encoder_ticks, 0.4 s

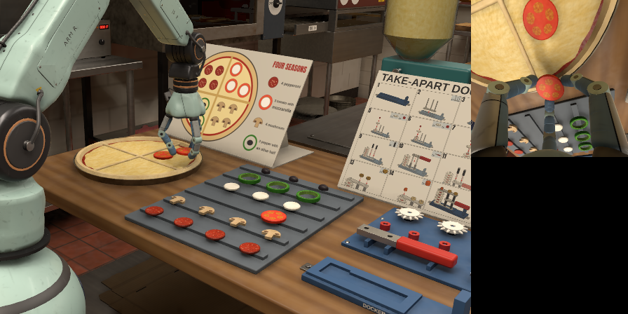R joints -15 31 93 -2 49 62, 508 142 60, 0 0 -100, 71 -70 0, 43, tips 0 -30 146, 25 14 146, -25 15 146. Torso joints 289. Base. Camera -391 -812 500, 71 62 -33, 67 -74 3
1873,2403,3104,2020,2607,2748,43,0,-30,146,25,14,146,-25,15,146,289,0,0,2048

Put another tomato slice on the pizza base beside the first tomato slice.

1839,2455,3050,2020,2611,2923,28,0,-23,144,17,10,143,-17,10,143,289,0,0,2048
